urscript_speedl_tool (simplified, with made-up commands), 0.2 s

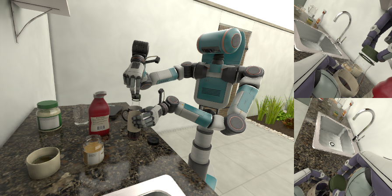R -36 144 582, 0 100 0, -15 0 -99, 29, tips 14 22 122, 25 67 123, 7 67 123, -8 29 64, -17 31 56. L -36 250 584, -97 24 -8, -8 0 100, 55, tips 15 -11 123, 21 -82 123, 3 -82 123, -12 -81 119, -28 -78 107. Camera 355, 2 26 96, 100 -7 0

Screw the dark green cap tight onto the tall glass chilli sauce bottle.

right: speedl(in_tool([-0.001, 0.001, 0.002, 0.02, 0.00, 1.66]), a=5)
right: rq_move(215)
right: set_thumb([0.000, 0.000, 0.000])
right: set_index([0.000, 0.000, 0.000])
right: set_middle([0.000, 0.000, 0.000])
right: set_ring([0.000, 0.000, 0.000])
right: set_little([0.000, 0.000, 0.000])
left: speedl(in_tool([0.000, 0.000, 0.000, 0.00, 0.00, 0.00]), a=5)
left: rq_move(145)
left: set_thumb([0.000, 0.000, 0.000])
left: set_index([0.000, 0.000, 0.000])
left: set_middle([0.000, 0.000, 0.000])
left: set_ring([0.000, 0.000, 0.000])
left: set_little([0.000, 0.000, 0.000])
